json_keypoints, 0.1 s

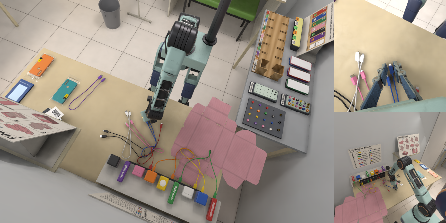R 436 -55 24, -24 -24 -94, -71 71 0, 22. Base. Camera 819 102 1105, -38 -4 -92, -34 93 10
{"arm": {"points": [465.2, -25.5, 136.8, 451.3, -69.6, 24.1, 421.7, -39.8, 24.0]}, "base": [0.0, 0.0, 0.000]}

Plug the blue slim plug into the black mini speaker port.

{"arm": {"points": [467.6, -22.8, 136.8, 453.8, -66.9, 24.1, 424.1, -37.2, 24.0]}, "base": [-0.1, -0.1, 0.000]}
